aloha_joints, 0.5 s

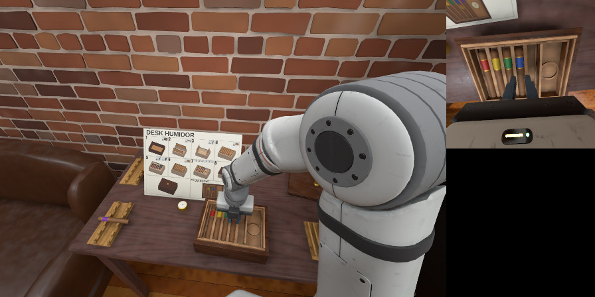R joints -40 15 132 0 33 31, 349 241 101, 1 1 -100, 14 -99 0, 19. Torso joints 445. Base. Camera 5 175 707, 74 22 -64, 29 -96 0
[-0.693, 0.258, 2.298, 0.001, 0.577, 0.547, 0.17, 0.445, 0.000, 0.000, 0.000]

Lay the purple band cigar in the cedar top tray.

[-0.851, 0.304, 2.171, 0.001, 0.659, 0.452, 0.18, 0.445, 0.000, 0.000, 0.000]
